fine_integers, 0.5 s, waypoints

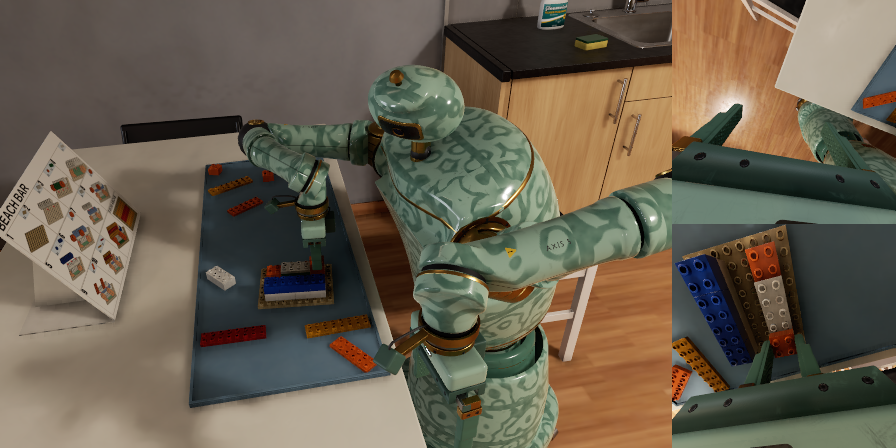R 385 -90 57, -1 0 -100, -24 -97 1, 30. L 352 433 194, 0 0 -100, 0 -100 0, 110. Base. Camera 590 838 792, -22 -80 -56, -95 29 -5
38495,-9027,5697,31133,-3858,-137,3041,35180,43280,19401,31411,-4,-13,11000,0,0,0

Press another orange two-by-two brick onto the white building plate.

38512,-9173,5947,31131,-3858,-145,4441,35179,43277,19392,31409,-3,-8,11000,0,-8,-1
